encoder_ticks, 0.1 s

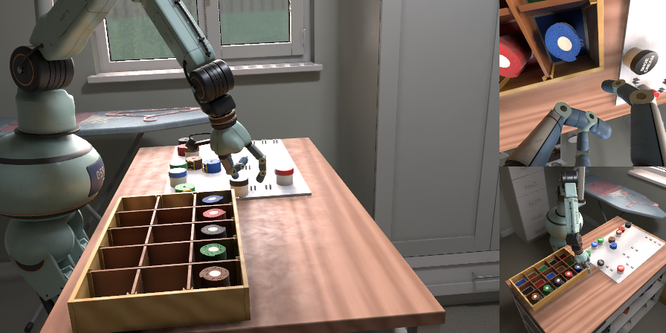R joints 33 42 98 32 36 -109, 488 -248 101, 22 17 -96, 61 74 28, 57, tips 0 28 102, 36 20 147, -35 20 147. Torso joints 314. Base. Camera 442 -1333 475, 6 95 -30, 100 -8 -4
2428,2522,3160,2414,2453,806,57,0,28,102,36,20,147,-35,20,147,314,0,0,2048

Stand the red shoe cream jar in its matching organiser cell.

2369,2524,3151,2430,2437,825,58,0,28,103,36,20,147,-35,20,147,314,0,0,2048
